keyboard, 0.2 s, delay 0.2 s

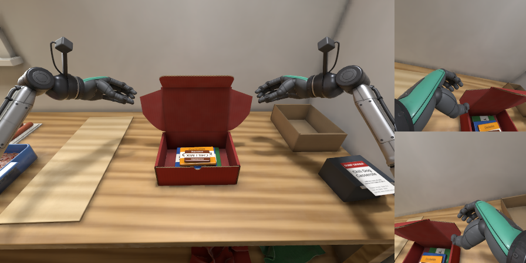R 207 230 531, -83 54 12, 15 2 99, 45, tips 15 17 124, 21 77 125, 4 77 125, -13 77 122, -28 79 110. L -210 230 520, 83 54 15, 19 -2 -98, 44, tips 15 -17 124, 21 -76 125, 4 -77 125, -12 -77 122, -27 -79 109. Base. Head -1 27. Camera 1309, 0 57 82, 100 0 0

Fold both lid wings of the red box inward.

R> a16 f10 w5 q1 x11 thumb 0 1 0 index 0 -2 0 middle 0 -2 0 ring 0 -2 0 little 0 -2 0 L> d17 f10 w5 k1 e1 x12 thumb 0 -1 0 index 0 2 0 middle 0 2 0 ring 0 2 0 little 0 2 0
